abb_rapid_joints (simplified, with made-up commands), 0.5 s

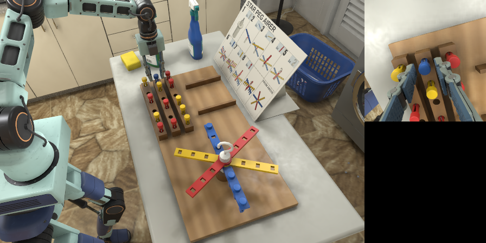R joints -85 66 -67 86 63 71 91, 417 407 92, -1 0 -100, 99 12 -1, 36. Torso joints 397. Base. Camera 419 -509 843, 6 65 -76, 98 -18 -8
MoveAbsJ [-84.7,66.3,-66.9,86.3,63.1,71.2,91.0], v10, fine, tool0;
g_MoveTo 36.3;
Set_torso [396.9];
Set_base [0.0,0.0,0.0];

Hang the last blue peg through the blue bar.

MoveAbsJ [-84.8,66.2,-66.9,86.5,63.3,70.9,90.8], v10, fine, tool0;
g_MoveTo 0.3;
Set_base [0.0,0.1,0.0];
